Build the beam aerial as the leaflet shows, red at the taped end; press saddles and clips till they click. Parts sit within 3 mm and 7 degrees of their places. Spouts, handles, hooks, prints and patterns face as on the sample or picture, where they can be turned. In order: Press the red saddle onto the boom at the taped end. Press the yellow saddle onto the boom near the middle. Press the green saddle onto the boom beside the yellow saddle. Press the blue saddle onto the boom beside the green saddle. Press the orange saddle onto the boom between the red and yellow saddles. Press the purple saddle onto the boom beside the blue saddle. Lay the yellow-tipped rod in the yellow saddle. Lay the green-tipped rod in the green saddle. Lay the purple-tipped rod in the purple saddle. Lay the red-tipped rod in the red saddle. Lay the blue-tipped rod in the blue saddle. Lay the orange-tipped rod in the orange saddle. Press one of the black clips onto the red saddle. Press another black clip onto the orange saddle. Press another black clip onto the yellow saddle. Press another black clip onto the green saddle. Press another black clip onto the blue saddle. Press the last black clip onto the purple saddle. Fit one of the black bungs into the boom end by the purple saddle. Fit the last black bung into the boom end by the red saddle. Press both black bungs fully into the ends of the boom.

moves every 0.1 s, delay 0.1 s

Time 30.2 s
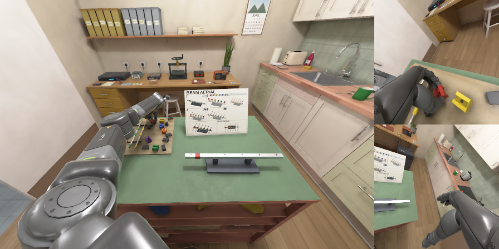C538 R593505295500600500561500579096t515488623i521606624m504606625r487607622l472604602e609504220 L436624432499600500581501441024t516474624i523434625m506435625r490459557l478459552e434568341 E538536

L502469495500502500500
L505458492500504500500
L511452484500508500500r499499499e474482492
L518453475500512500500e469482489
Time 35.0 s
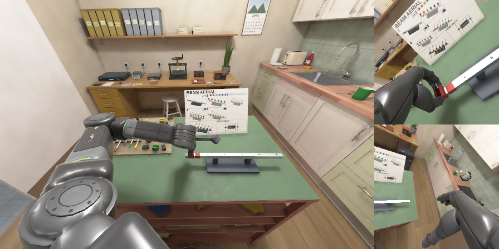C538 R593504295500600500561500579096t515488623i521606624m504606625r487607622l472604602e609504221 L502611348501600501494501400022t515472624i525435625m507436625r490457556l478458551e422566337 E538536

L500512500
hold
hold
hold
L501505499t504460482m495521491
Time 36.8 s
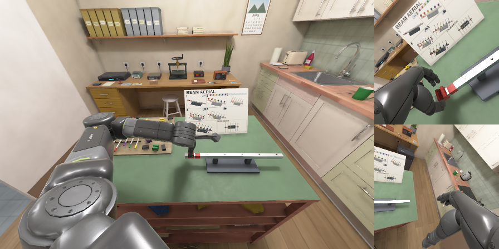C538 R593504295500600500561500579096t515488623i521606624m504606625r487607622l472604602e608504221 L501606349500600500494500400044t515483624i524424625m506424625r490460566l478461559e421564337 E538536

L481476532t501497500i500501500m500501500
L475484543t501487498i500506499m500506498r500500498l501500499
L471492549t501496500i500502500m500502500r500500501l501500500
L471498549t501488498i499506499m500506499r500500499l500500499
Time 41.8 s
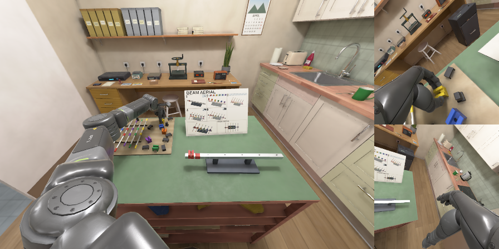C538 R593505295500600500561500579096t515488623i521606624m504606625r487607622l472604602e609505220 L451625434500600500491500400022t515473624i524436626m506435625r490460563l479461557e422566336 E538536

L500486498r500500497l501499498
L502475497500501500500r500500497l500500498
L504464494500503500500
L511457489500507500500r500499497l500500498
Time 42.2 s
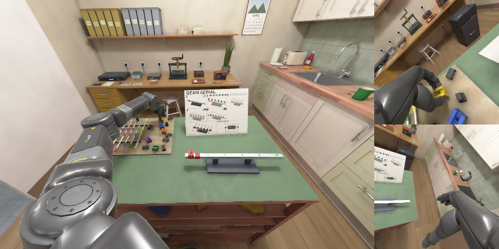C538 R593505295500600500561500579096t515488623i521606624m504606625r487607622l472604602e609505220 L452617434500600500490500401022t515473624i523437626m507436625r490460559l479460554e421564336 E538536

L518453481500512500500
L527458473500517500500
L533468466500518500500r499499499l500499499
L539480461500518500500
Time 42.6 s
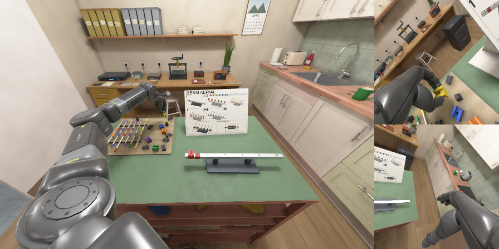C538 R593505295500600500561500579096t515488623i521606624m504606625r487607622l472604602e609505220 L459602426500600501473501404022t515473624i523437626m507436625r490459557l479460552e415559333 E538536

L541490459500518500500
L542496458499519500500r500499499l500499499
L543498457499519500500e495497497
L542498458499518500500
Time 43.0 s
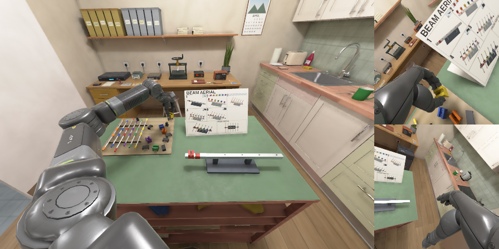C538 R593505295500600500561500579096t515488623i521606624m504606625r487607622l472604602e609505220 L477599409499600501447500415022t515473624i523437626m507436625r490458556l478458551e412558331 E538536

L542498458500518499500
L543499458499518499500
L543499458499518500500
L542499458500518500500
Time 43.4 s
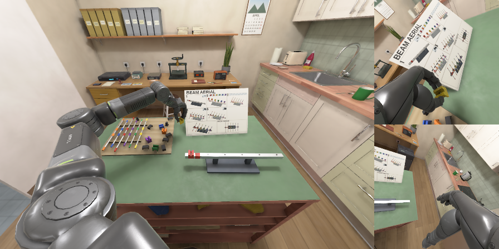C538 R593505295500600500561500579096t515488623i521606624m504606625r487607622l472604602e609504220 L494598393500600500428500430022t515473624i523437626m507436625r490458556l478458551e413559332 E538536

L542498458500519500500
L542498457500518500500
L543498457499518500500e518503510
L542498458500518500500e521502511
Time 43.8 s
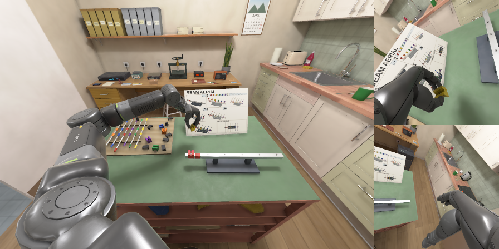C538 R593505295500600500561500579096t515488623i521606624m504606625r487607622l472604602e609504220 L509598379500600501415500447022t515473624i523437626m507436625r490458556l478458551e418561335 E538536

L543498458500519499500
L542499458500518500500
L542499458499518500500
L541501459500517500500
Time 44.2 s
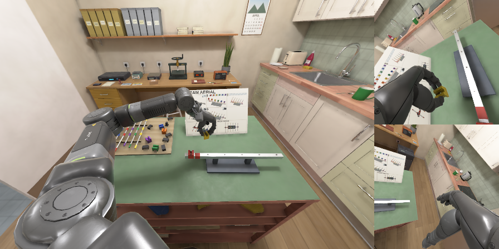C538 R593505295500600500561500579096t515488623i521606624m504606625r487607622l472604602e609504221 L525598363500600501405500470022t515473624i523437626m507436625r490458556l478458551e429563340 E538536

L538503462500516500500
L531506468500514500500e527505507
L524509475500511499500
L515510484500506499500
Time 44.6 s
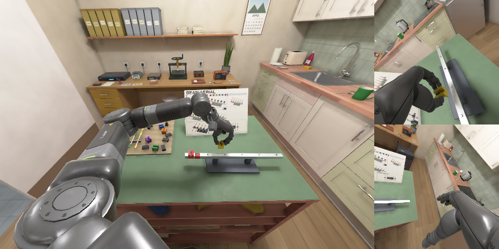C538 R593505295500600500561500579096t515488623i521606624m504606625r487607622l472604602e608504221 L539600349499600500400499491022t515473624i523437626m507436625r490458556l478458551e440565343 E538536

L508509490
L503506495500501500500
L501504498
L500501499
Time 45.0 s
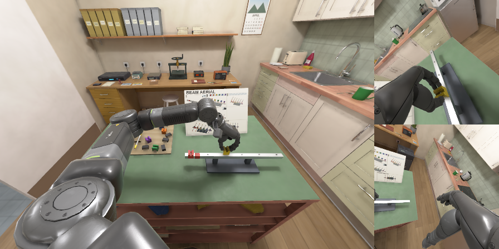C538 R593505295500600500561500579096t515488623i521606624m504606625r487607622l472604602e608504221 L543604346500600500400500495022t515473624i523437626m507436625r490458556l478458551e442567343 E538536

hold
hold
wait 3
L499499500
hold
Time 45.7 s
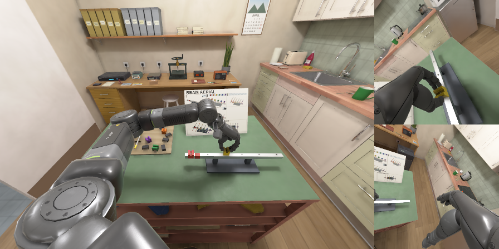C538 R593505295500600500561500579096t515488623i521606624m504606625r487607622l472604602e608504221 L543604346500600500400500495022t515473624i523437626m507436625r490458556l478458551e442567343 E538536

hold
hold
L500506498
L500512498500501499500
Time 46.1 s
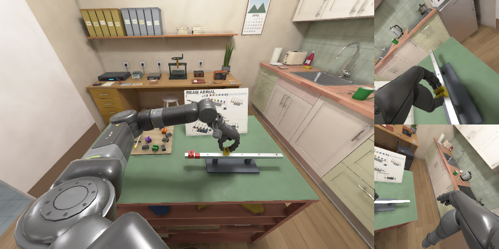C538 R593505295500600500561500579096t515488623i521606624m504606625r487607622l472604602e608504221 L543606346500600500400500495022t515473624i523437626m507436625r490458556l478458551e441567343 E538536

L499515498
L499512499
L500507499
L500502499
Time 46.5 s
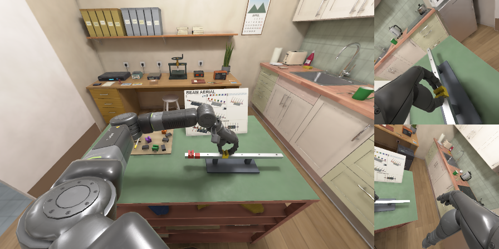C538 R593505295500600500561500579096t515488623i521606624m504606625r487607622l472604602e609504221 L543610346501600500400501496022t515473624i523437626m507436625r490458556l478458551e441570343 E538536

hold
hold
L500502499t504472490i499515495m499511496
L500504499t506459481i497521491m498518492
L500506498t506459480i497522491r500499500
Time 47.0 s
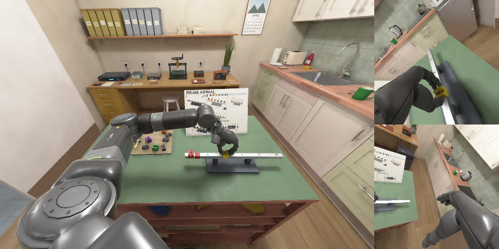C538 R593505295500600500561500579096t515488623i521606624m504606625r487607622l472604602e609504221 L543610346501600500400501496021t515473624i524437626m507436625r490458556l478458551e441570343 E538536

L500508499t506458479m499518491
L500510499t506458480m500518492
L500512499500500501500
hold
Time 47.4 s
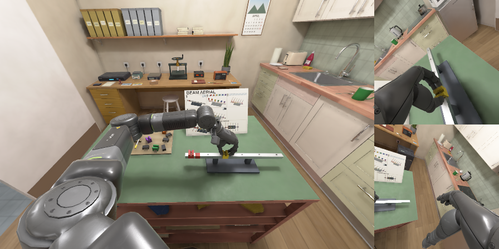C537 R593505295500600500561500579096t515488623i521606624m504606625r487607622l472604602e609504221 L543611346502600501400502496020t515473624i526438625m505437624r490457556l478458551e441570343 E538536

hold
hold
L500505499t504467487i496516494m500514494
L500499499t501488497i498506498m500505498
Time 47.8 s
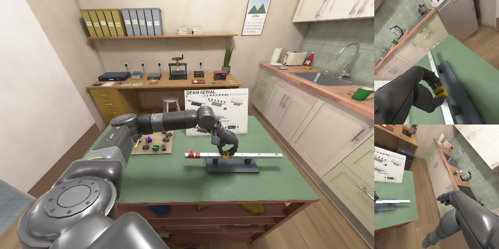C537 R593505295500600500561500579096t515488623i521606624m504606625r487607622l472604602e609504221 L543611346502600501400502496020t515473624i525438625m505437624r490457556l478458551e441570343 E538536

L500498499t500501500i500499500m500499500
Lt500501500i501499500
Lt500501500i501498500m500498500
Lt500501500i500498500m500498500
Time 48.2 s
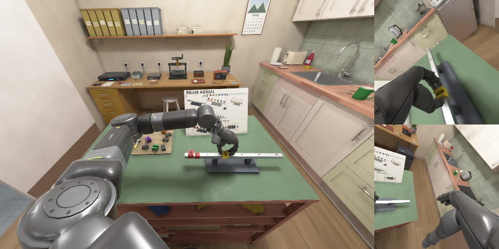C538 R593505295500600500561500579096t515488623i521606624m504606625r487607622l472604602e608504221 L543610346501600501400501496026t514476624i526436625m505435624r490457556l478458551e441570343 E538536

Lt500504500i500493500m500494500r500501501l500501501
Lt500508500i499489500m500489501r500500503l500500503
Lt500506500m501492501r500501504l500501504
Li499495500l501502506
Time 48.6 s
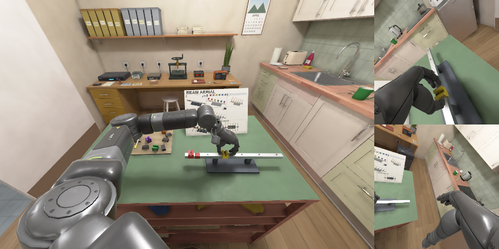C538 R593505295500600500561500579096t515488623i521606624m504606625r487607622l472604602e608504221 L543610346501600501400501496042t514483624i525425625m505425625r490458560l478459554e441570343 E538536

Lt501500500i499498500m501499500r500503504
Lr500502504l500500502
Ll500500502
L498492499r500500502
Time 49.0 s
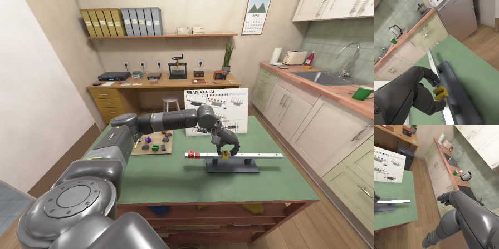C538 R593505295500600500561500579096t515488623i521606624m504606625r487607622l472604602e608504221 L543610346501600501400501496043t515482624i524424625m506424625r490460564l478460558e441570343 E538536

L496485500r500500502
L492480501500496500500l501501501
L488480502500491500500t500498500i500502500m500501500
L484483504500485500500t500496500m500502500
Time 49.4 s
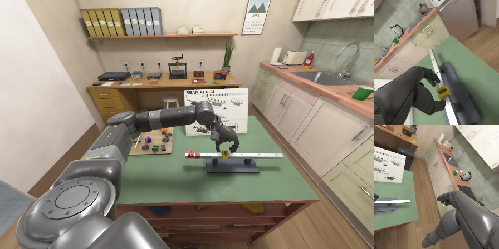C538 R593505295500600500561500579096t515488623i521606624m504606625r487607622l472604602e608504221 L540604346501600501400501491042t515482624i524424625m506425625r490460566l479461560e438567342 E538536

L481487504500481500500t500499500m500501500
L479491504500480500500
L478493504500479500500e481491495
L478496505500479500500
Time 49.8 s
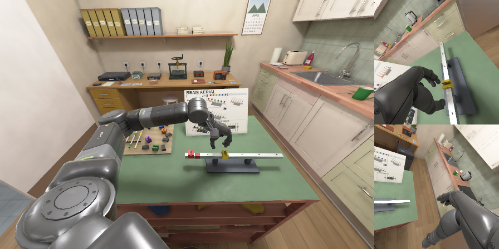C538 R593505295500600500561500579096t515488623i521606624m504606625r487607622l472604602e609505221 L531600349501600501408501461040t515481624i524426625m506426625r490460566l479461560e431565341 E538536

L478497505500479500500
L478498505500479500500
L478499505500479500500
L478500505500479500500
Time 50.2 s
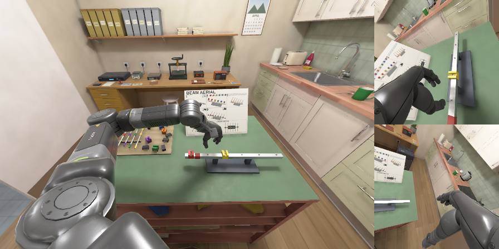C538 R593505295500600500561500579096t515488623i521606624m504606625r487607622l472604602e609505221 L522600351501600501423502437040t515481624i524426625m506426625r490460566l479461560e425563338 E538536

L478501505499479501500
L478501505499479501500
L478501505500479500500
L478501504500480500500
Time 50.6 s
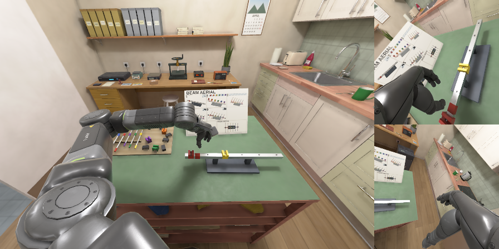C538 R593505295500600500561500579096t515488623i521606624m504606625r487607622l472604602e609505221 L514601353501600500441501419040t515481624i524426625m506426625r490460566l479461560e420563337 E538536

L478501505500480500500
L479501505500479501500
L478501505500479501500
L478501505500479501500
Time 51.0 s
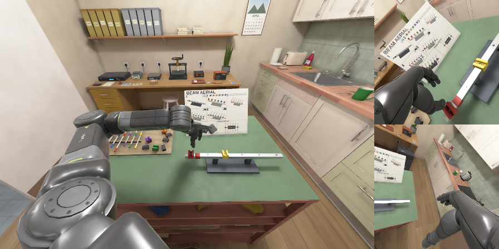C538 R593505295500600500561500579096t515488623i521606624m504606625r487607622l472604602e609504221 L506602356501600500466501406040t515481624i524426625m506426625r490460566l479461560e418562335 E538536

L478501505500479500500
L479501505500479500500
L479501505500479500500
L478501505500479501500e497496499
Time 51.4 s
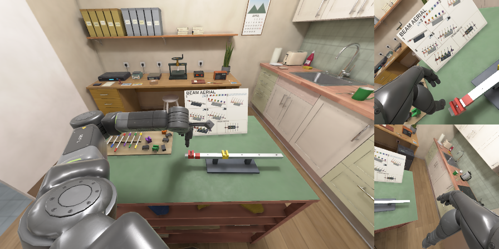C538 R593505295500600500561500579096t515488623i521606624m504606625r487607622l472604602e609504221 L496603358501600500498500400040t515481624i524426625m506426625r490460566l479461560e416562334 E538536

L478501505500479501500
L478501505500479501500
L479501504500479500500
L478501505500479500500
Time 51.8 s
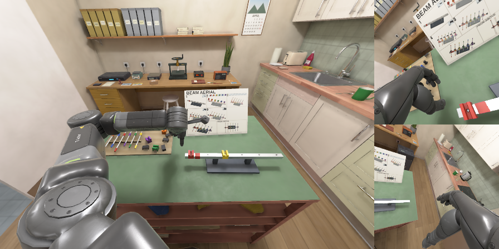C538 R593505295500600500561500579096t515488623i521606624m504606625r487607622l472604602e609504221 L488603360501600500524500403040t515481624i524426625m506426625r490460566l479461560e415561333 E538536

L478501505500479500500
L478501505500479501500
L479501505500480501500
L479501505500480500500
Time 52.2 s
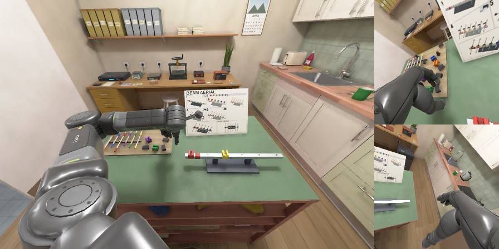C538 R593505295500600500561500579096t515488623i521606624m504606625r487607622l472604602e609504221 L478604363500600500553500415040t515481624i524426625m506426625r490460566l479461560e414561333 E538536

L478501505500479500500
L478501505500479500500e495493498
L478502505500479500500e497487499
L479502505500479501500e498485500
